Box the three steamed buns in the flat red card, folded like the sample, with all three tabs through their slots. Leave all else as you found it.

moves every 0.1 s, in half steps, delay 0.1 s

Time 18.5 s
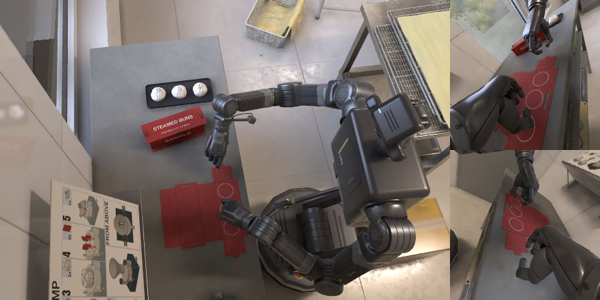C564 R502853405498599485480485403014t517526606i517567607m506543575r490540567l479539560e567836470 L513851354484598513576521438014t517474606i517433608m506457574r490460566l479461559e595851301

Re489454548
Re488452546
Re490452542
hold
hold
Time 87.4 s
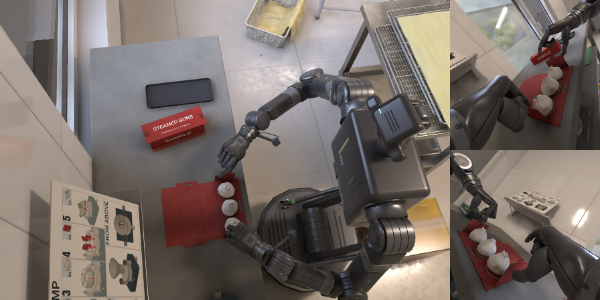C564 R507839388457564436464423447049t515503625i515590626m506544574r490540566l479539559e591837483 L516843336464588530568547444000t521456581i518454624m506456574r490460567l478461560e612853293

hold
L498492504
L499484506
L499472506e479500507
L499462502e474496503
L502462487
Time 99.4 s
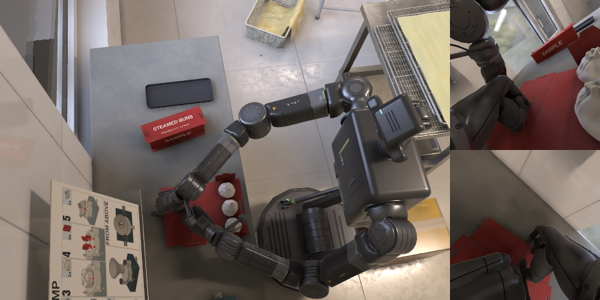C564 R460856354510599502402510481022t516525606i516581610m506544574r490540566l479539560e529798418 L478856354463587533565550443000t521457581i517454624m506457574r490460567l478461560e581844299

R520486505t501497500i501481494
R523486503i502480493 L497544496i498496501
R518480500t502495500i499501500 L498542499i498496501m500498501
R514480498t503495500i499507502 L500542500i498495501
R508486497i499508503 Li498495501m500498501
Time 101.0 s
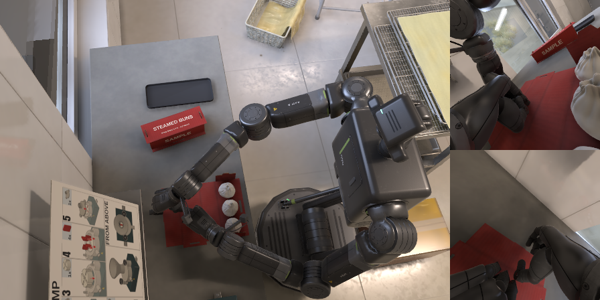C564 R457854353511599502402512482020t520522606i517571607m506544574r490540566l479539560e529795414 L479857354462587532566550443000t521456581i517449625m506455576r490460567l478461560e582845299

Rt497501500 Li498497500
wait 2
Li498498500
hold
R497504501
R501510503 Li499499500
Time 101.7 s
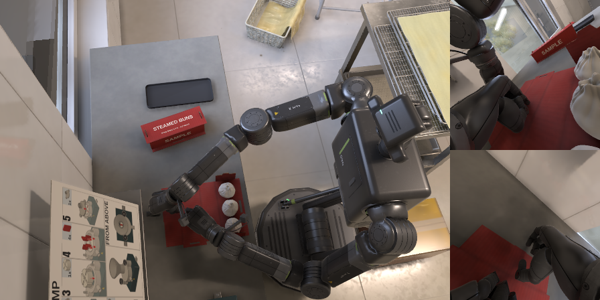C564 R455856353511599502402511483019t517523606i517571607m506544574r490540566l479539560e530795411 L479857353462587532566549443000t521456581i516448626m506456575r490460567l478461560e582845299

R503516504
R503520504
R504520502
R508514502 Li499499500
R511506505 L498538504
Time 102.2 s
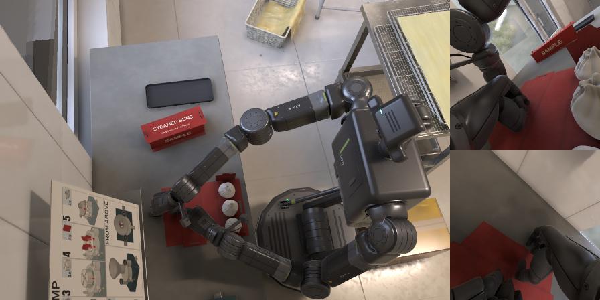C564 R456860353511599502402511483019t517523606i517571607m506544574r490540566l479539560e530797412 L479857354462587532566550443000t521456581i517448626m506456575r490460567l478461560e582845299

R516506508 L496538503
R514502507 L495540502i499499500
R513494506i499496500 L493540501
R513488506i500492499 L494542499
R510484507i500489498
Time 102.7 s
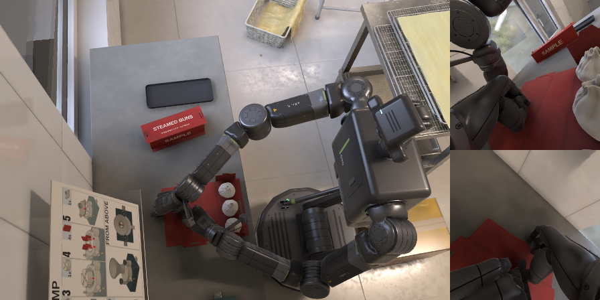C564 R459859353510600502402510482023t517523606i517579609m506544574r490540566l479539560e529797417 L478857354462587533565550443000t521456581i517452625m506456575r490460567l478461560e581845299

R511484505i501486497 L495544497i498495501
R515484505i501484496 Li498494501
R517484506i502482494
R521486504i502480493 Li498493501
R518482500i500496498 L498542499i498494501
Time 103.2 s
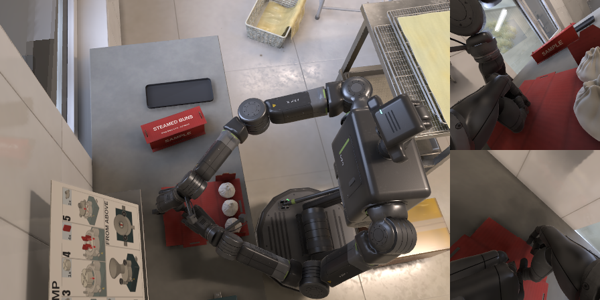C564 R461854355510599502402511482015t515526605i517570608m506544574r490540566l479539560e528796421 L478857354462587533565550443000t521456581i517451625m506457573r490460567l478461560e581845299

R518480500t502496501i499505502 Li498494501
R515482501t503496501i499507503 L499540502
R508488497 Li498495501
Rt504496501
Rt504497501
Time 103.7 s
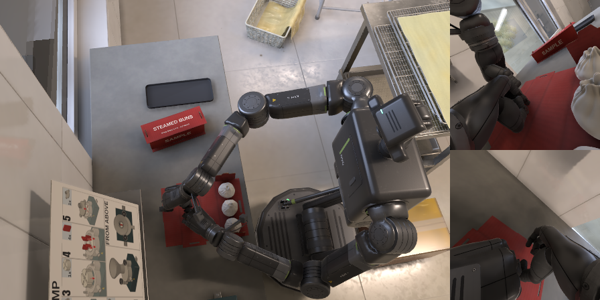C564 R466850356510599502402510483018t515523606i517570607m506544574r490540566l479539560e527795426 L478857354462587532565550443000t521456581i517449625m506457574r490460567l478461560e581845299

hold
Rt505498501
R483504494t505498500e499492484 Lm499499502
R465510489 L500538504
R446518487t505500500 L501538503i498497500
R439524483t504501500 L503538504
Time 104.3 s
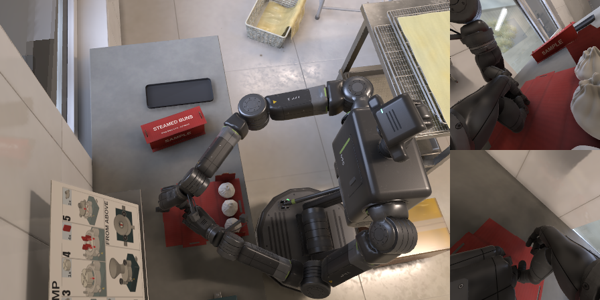C564 R462851355511599502402511482021t517521607i517570608m506544574r490540566l479539560e527794423 L479857353462587532566550443000t521456581i516448626m506457574r490460567l478461560e582845299

R454528488 L503536504
R475526496t499502500 L504536504i499498500
R489518504t497502500 Lm501500499
Li499499500
Rt498501500 Li499500500
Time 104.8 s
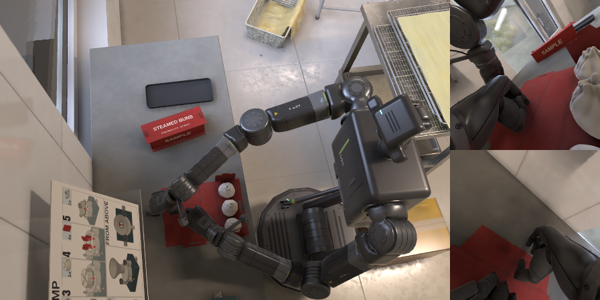C564 R454856353511599502402511483019t519523607i517570608m506544574r490540566l479539560e530795410 L479857353462587532566549443000t521456581i516447626m506456575r490460567l478461560e582845299

hold
Li499501499
R497504501
R501508503 Li500503499
R504514502 Li500504498
R504520504 Li500504498
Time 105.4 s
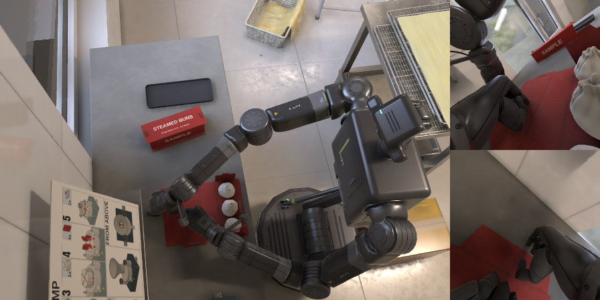C564 R455857353511599502402511483018t517524607i517570608m506544574r490540566l479539560e530795411 L479857353462587532566550443000t521456581i516448626m506456575r490460567l478461560e582845299

R505520503 Li500504498
R509514504 L503538504i500504498
R513506504 L501538503
R517506506 L499538502
R515502505i500499500 L497540501
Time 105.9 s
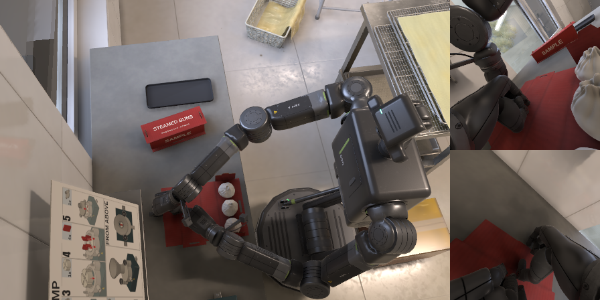C564 R457860354510600502402510483019t517524607i517573608m506544574r490540566l479539560e530797414 L478857354462587532565550443000t521456581i517449625m506456575r490460567l478461560e582845299

R513494504 L496540500
R513488506i500493499 L496542498
R511484505i500490498
R513482506i501487497 L497544496i499499500
R515484505t500499500i501485496e495488520
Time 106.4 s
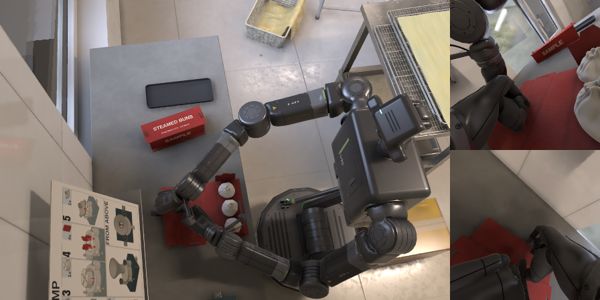C564 R459856354510600502402510482022t517525607i516580610m506544574r490540566l479539560e529797418 L478856354462587533565550443000t521456581i517452624m506456574r490460567l478461560e581844299

R517486506t500497500i501482495e495488520 Li499498500
R521486504t501496500i501481494
R527486504i502479493 L499544497i499497500
R528480503t503495500i500495498 L501542498i499496500m499499501
R520480501t504496500i499505502 L501542498i499496500
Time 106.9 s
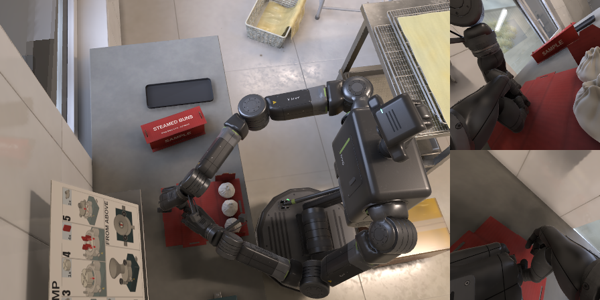C564 R464852356510599502402510482013t515524606i518562604m506544574r490540566l479539560e527795423 L478857354462587533565550443000t521456581i517451625m507457574r490460567l478461560e581844299

R510488498i499508503
Rt504497500i499506502 Li499497500
R501500494t504498500 Lm500499502
L497540501
R497502492t504499500
R482506491 L499540502
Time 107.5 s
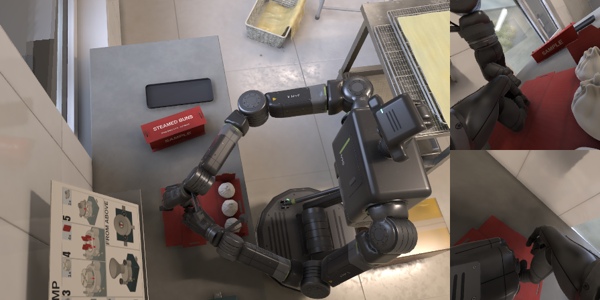C564 R466849356510599502402511483019t516522605i517570608m506544574r490540566l479539560e527794427 L478857354462587533565550443000t521456581i517449625m506457574r490460567l478461560e581845299

R464512487 L501540503
R447520485t505500500 L503538504i499498500
R439526483t504501500 L503538504
R452530489 L503538504
R475526496t499501501 L505536503
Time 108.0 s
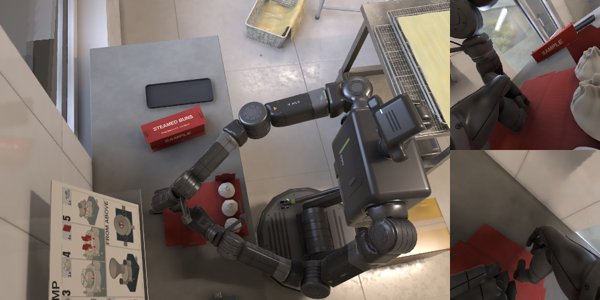C564 R456853353511599502402511482020t520522605i517570608m506544574r490540566l479539560e528794416 L479857354462587532566550443000t521456581i517449625m506456575r490460567l478461560e582845299

R490518502t497501501 Lm500500499
hold
Li499500499
Rt499500500
Li500501499
R499504502
R501516503 Li500502499
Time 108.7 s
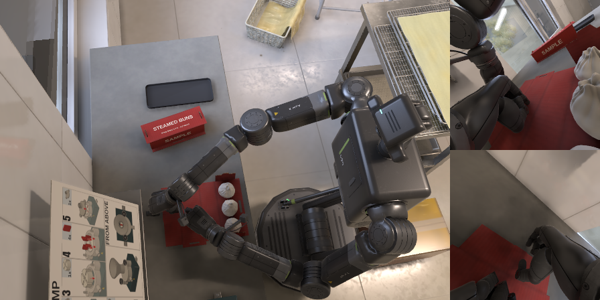C564 R454856353511599502402511483019t517523606i517570608m506544574r490540566l479539560e530795410 L479857354462587532566549443000t521456581i516448626m506456574r490460567l478461560e582845299

R501524503 Li500502499
R501520503 Li500502499
R504510502
R505506503 Li500503499
R509506504
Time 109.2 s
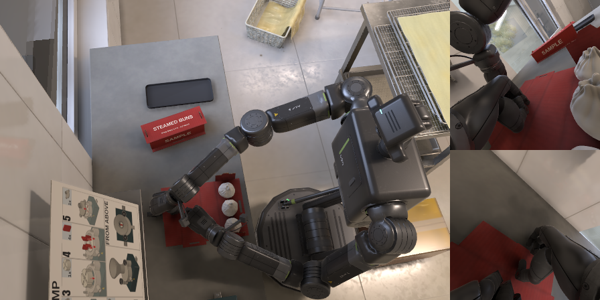C564 R455860353510599502402511483019t517523606i517571607m506544574r490540566l479539560e530797411 L479857354462587532566549443000t521456581i516448626m506456574r490460567l478461560e582845299

R512506504
R512504504i500500501 Li500503498
hold
Li500504498
R501506503
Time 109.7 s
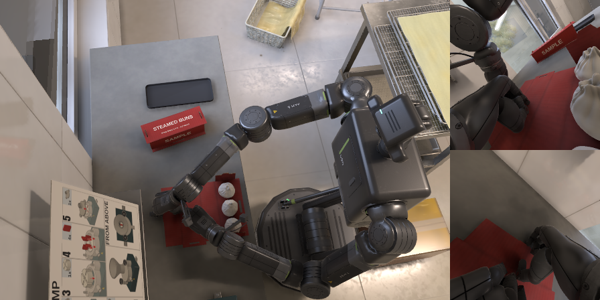C564 R457860354510599502402510483020t517523606i517572608m506544574r490540566l479539560e530798414 L479857354462587532566549443000t521456581i517448626m506456574r490460567l478461560e582845299

Ri500498500
Ri500497500
R503506504i500497501
R505506503
R505502503
R505496503i500496500 Li500504498
R507492504
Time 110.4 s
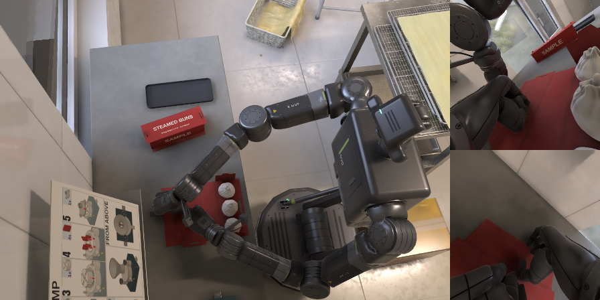C564 R457859354510599502402510483020t517523606i516573609m506544574r490540566l479539560e529797415 L479857354462587532566550443000t521456581i517449625m506456574r490460567l478461560e582845299

R506486505i501494498
R504488504i501493498
Ri501491497
hold
Ri501490497
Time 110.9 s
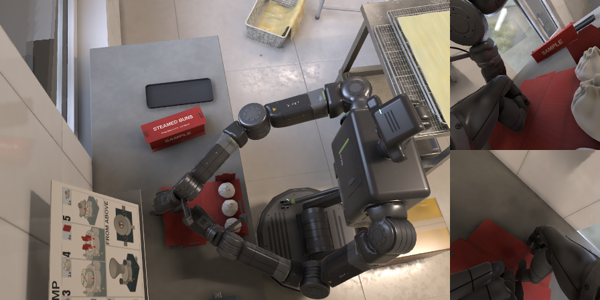C564 R458857354510599502402511483021t517523606i516574609m506544574r490540566l479539560e529797416 L478857354462587532566550443000t521456581i517449625m506456574r490460567l478461560e582845299

hold
R505498503i502490496e496492507
R511490505i502489496
R515482505
R518478504i501489496
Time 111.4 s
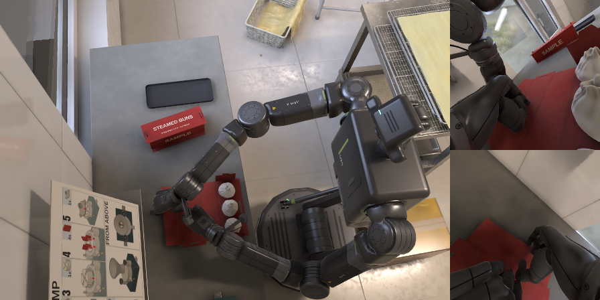C564 R458855354510599502402510483020t517523606i517573608m506544574r490540566l479539560e528795418 L478857354462587532566550443000t521456581i517450625m506456574r490460567l478461560e582845299

R518480504i501488496
R520484505i501488496
R521488504
R521492504 Lm501500500
R519496503i501493499
